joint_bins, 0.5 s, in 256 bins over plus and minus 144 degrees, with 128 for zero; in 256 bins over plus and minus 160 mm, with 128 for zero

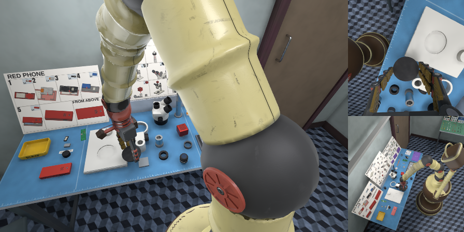R joints -33 16 18 114 -1 31 92, 431 262 82, 1 0 -100, 85 53 1, 78. Torso joints 181. Base. Camera -13 137 695, 72 -9 -69, -11 -99 1

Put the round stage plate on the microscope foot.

123 137 126 116 128 133 156 135 128 128 128 128
